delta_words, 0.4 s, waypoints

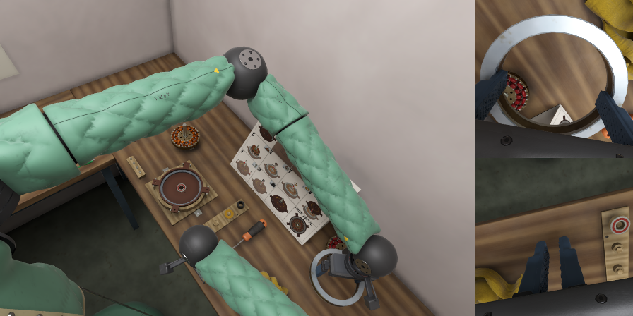R -20 849 195, 0 100 0, -62 0 78, 14. L 365 804 172, 1 100 0, -99 1 12, 103. Base. Camera 1801, 9 82 56, 99 -10 0

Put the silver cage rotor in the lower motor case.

R right 0 L left 86 down 7 away 60 tipaway 0 open 7 B500500500
